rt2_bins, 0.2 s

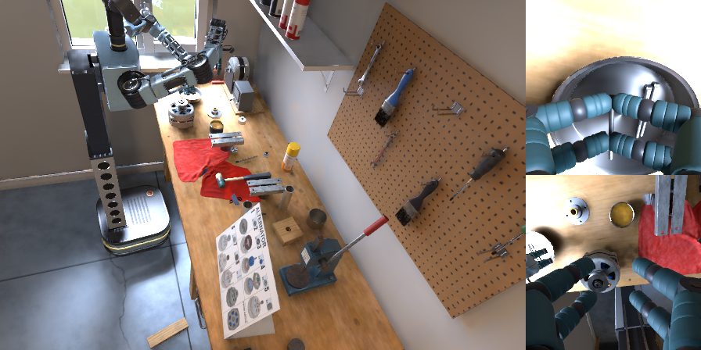R 490 -3 387, 0 0 -100, -21 -98 0, 34, tips 19 -25 131, 19 25 131, -19 24 131, -19 -25 131. L 448 289 41, 0 0 -100, -10 100 0, 0, tips 19 6 109, 19 -9 109, -19 -9 106, -19 3 106. Base. Camera -85 -1413 1281, 41 55 -72, 89 -42 19

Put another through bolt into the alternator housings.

0 128 128 128 128 128 128 176 128 128 128 128 128 128 128 128 128 128 128 128 128 128 139 127 129 128 255 128 128 128 128 128 128 128 128 128 128 128 128 128 128 128
